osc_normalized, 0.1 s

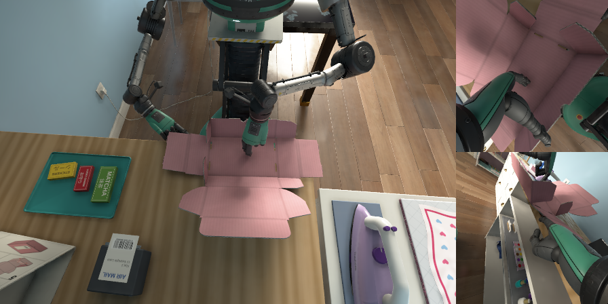R 387 -245 757, 14 23 -96, 49 83 27, 0, tips 31 83 87, 27 142 99, 6 41 64, -10 38 59, -24 37 54. L 411 57 844, -45 14 -88, -85 26 47, 96, tips 17 31 114, 16 -105 123, 3 -106 125, -10 -38 59, -26 -36 54. Base. Camera 861 28 1551, -47 -6 -88, -10 99 -2

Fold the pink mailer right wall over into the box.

[0.026, 0.008, 0.063, -0.030, 0.016, 0.076, 1.00, 0.000, 0.000, 0.000, -0.002, 0.003, -0.008, 0.000, 0.000, 0.000, 0.000, 0.000, 0.000, 0.000, 0.000, 0.000, 0.000, 0.000, 0.000, 0.000, 0.000, 0.000, -1.00, 0.000, 0.000, 0.000, 0.000, 0.000, 0.000, 0.008, -0.007, -0.002, 0.000, 0.000, 0.000, 0.000, 0.000, 0.000, 0.000, 0.000, 0.000]
